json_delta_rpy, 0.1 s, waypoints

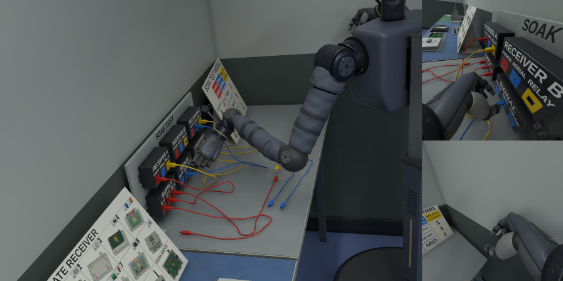R 535 -277 383, 41 52 -75, 89 -40 21, 13, tips 15 27 124, 15 66 126, 6 44 74, -10 40 66, -22 39 59. L 429 611 105, 50 43 -75, 67 -74 2, 12, tips 15 -28 124, 15 -66 125, 7 -43 74, -10 -40 66, -22 -39 60. Base. Camera -1081 1211 953, 82 -37 -43, -47 -87 -15

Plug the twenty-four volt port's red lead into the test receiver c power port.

{"right": {"position": {"x": -0.2, "y": -0.2, "z": -0.4}, "rotation": {"roll": 0.0, "pitch": 0.6, "yaw": -0.5}, "thumb": {"thumb_x": 0.3, "thumb_y": 0.4, "thumb_z": -0.2}, "index": {"index_x": -0.4, "index_y": 0.9, "index_z": 0.2}, "middle": {"middle_x": 0.4, "middle_y": 0.0, "middle_z": -0.6}, "ring": {"ring_x": 0.0, "ring_y": -0.3, "ring_z": -0.5}, "little": {"little_x": 0.3, "little_y": -0.1, "little_z": -0.6}}, "left": {"position": {"x": -6.0, "y": -5.0, "z": 18.3}, "rotation": {"roll": -0.3, "pitch": 0.4, "yaw": -5.4}, "grip": 0.11, "thumb": {"thumb_x": 0.2, "thumb_y": -0.8, "thumb_z": 0.0}, "index": {"index_x": -0.1, "index_y": 0.1, "index_z": 0.0}, "middle": {"middle_x": -0.1, "middle_y": -0.1, "middle_z": -0.3}, "ring": {"ring_x": -0.1, "ring_y": 0.1, "ring_z": 0.0}, "little": {"little_x": 0.2, "little_y": 0.0, "little_z": 0.0}}, "base": {"forward": 0.1, "left": 0.0, "turn_left": 0.0}}
